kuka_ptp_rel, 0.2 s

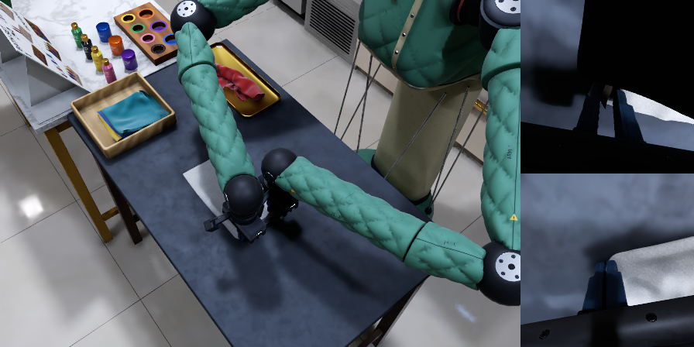R joints 75 8 -97 85 -106 83 71, 725 187 14, 0 -6 -100, 16 -99 6, 2. L joints 65 50 -89 119 67 -79 80, 618 166 16, 1 -5 -100, 16 -99 6, 17. Torso joints 721. Base. Camera 992 712 1104, -30 -50 -81, -86 51 0

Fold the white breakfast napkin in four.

R: PTP_REL {A1 -0.09, A2 -0.01, A3 -0.06, A4 -0.08, A5 -0.08, A6 -0.10, A7 -0.03}
R: GRIP(0.0)
L: PTP_REL {A1 0.71, A2 0.24, A3 -0.70, A4 0.16, A5 0.23, A6 -0.30, A7 0.09}
L: GRIP(27.9)
SET_torso({t1 1.7})
